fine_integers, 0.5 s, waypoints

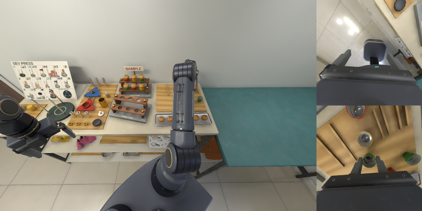R 405 -657 65, -1 1 -100, -89 -46 0, 40. L 420 147 250, 0 0 -100, 0 -100 0, 110. Base. Head -41 50. Camera 31 -53 686, 48 -42 -77, -66 -75 0
40501,-65712,6523,-26790,16389,157,4025,42027,14686,24964,-31401,-1,34,11000,0,0,0,-7158,8741

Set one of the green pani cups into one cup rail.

40410,-58658,14586,-26391,17022,127,3739,41998,14731,24969,-31420,-1,18,11000,1,-1,-1,-7155,8740
